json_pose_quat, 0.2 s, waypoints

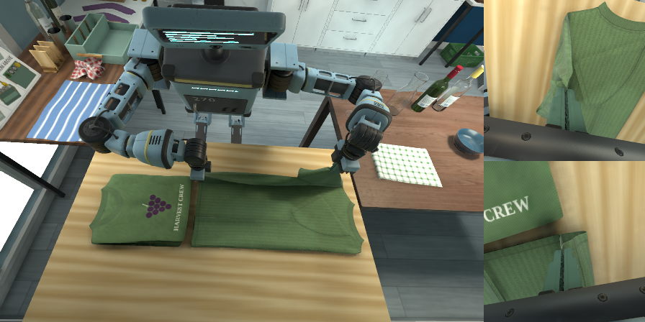R 400 -40 73, -9 1 -100, -100 0 9, 2. L 403 469 189, -1 -2 -100, 100 -1 -1, 2. Base. Camera 817 66 890, -52 6 -85, -2 100 9
{"right": {"position": [0.400, -0.040, 0.073], "rotation": [0.029, 0.706, -0.706, -0.038], "gripper": 0.002}, "left": {"position": [0.403, 0.469, 0.189], "rotation": [0.004, 0.712, 0.702, -0.007], "gripper": 0.002}, "base": [0.000, 0.000, 0.000]}

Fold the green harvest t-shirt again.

{"right": {"position": [0.407, -0.040, 0.071], "rotation": [0.046, 0.705, -0.706, -0.052], "gripper": 0.001}, "left": {"position": [0.428, 0.469, 0.181], "rotation": [-0.006, 0.712, 0.702, -0.015], "gripper": 0.000}}
